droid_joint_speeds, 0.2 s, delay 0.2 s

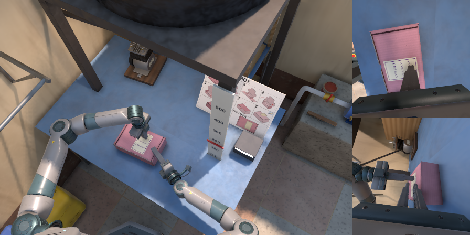R joints 65 48 -96 121 -26 -21 3, 604 -18 110, 56 80 -19, -11 -16 -98, 14. L joints 83 20 -83 83 83 -93 147, 668 69 89, 0 -1 -100, 100 -10 0, 0. Torso joints 621. Base. Camera 191 -400 1548, 39 21 -89, 36 -93 -7

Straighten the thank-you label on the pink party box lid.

[-0.20, -0.03, 0.11, -0.10, -0.14, 0.07, 0.01, 0.89, 0.00, 0.00, 0.00, 0.00, 0.00, 0.00, 0.00, 1.00, 0.000, 0.000, 0.000, 0.00]
